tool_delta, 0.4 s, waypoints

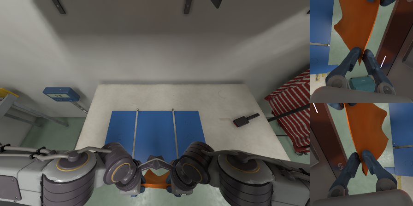R 50 412 -60, -24 90 -35, 0 36 93, 4. L -44 414 -61, 24 90 -35, 0 -36 -93, 3. Base. Head 0 60. Camera 1558, 0 87 50, 100 0 0

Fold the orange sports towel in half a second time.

R500500500500500500497 L500500500500500500497 B500500500 E500500
